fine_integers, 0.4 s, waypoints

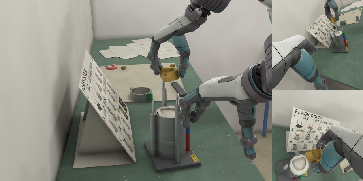R 605 123 279, 0 -1 -100, 83 -56 1, 54, tips 21 19 153, 30 94 155, 5 93 154. L 551 502 262, 3 -23 -97, -66 73 -19, 119, tips 22 14 152, 30 -130 154, 6 -130 154. Base. Camera 735 1163 620, -3 -93 -36, -100 4 -4
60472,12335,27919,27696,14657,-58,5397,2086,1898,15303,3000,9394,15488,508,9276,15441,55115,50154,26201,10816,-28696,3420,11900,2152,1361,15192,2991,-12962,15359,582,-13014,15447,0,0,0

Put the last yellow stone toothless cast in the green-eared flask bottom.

60680,14486,20062,27761,14423,-94,3894,2135,3589,15083,2932,8309,15306,547,8671,15318,55124,50143,26180,10818,-28695,3453,11900,2152,1361,15192,2991,-12960,15360,581,-13013,15447,-12,-2,-1
